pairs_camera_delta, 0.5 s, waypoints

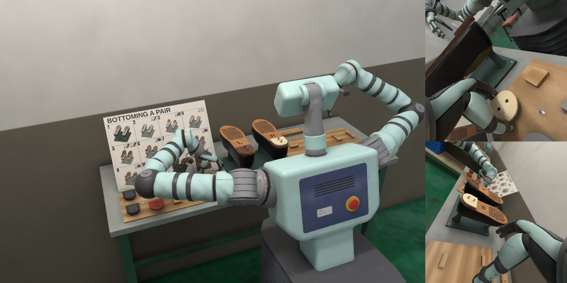R 421 -114 1509, 4 86 51, -96 -10 24, 81, tips 12 -10 103, 18 88 104, 3 89 105. L -5 131 1525, 3 86 51, -97 16 -20, 53, tips 13 -6 105, 18 -72 105, 3 -72 105. Base. Camera 913, -4 -86 -51

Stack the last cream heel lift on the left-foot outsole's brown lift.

R: position x=+0 y=+0 z=+0 thumb thumb_x=+0 thumb_y=+0 thumb_z=+0 middle middle_x=+0 middle_y=+0 middle_z=+0 | L: position x=+9 y=-78 z=-49 rotation rx=-0.1 ry=+0.1 rz=-0.2 grip=-15 thumb thumb_x=+1 thumb_y=-13 thumb_z=-1 index index_x=+0 index_y=+10 index_z=+0 middle middle_x=+0 middle_y=+7 middle_z=-1 | base forward=+0 left=+0 turn_left=-0.1
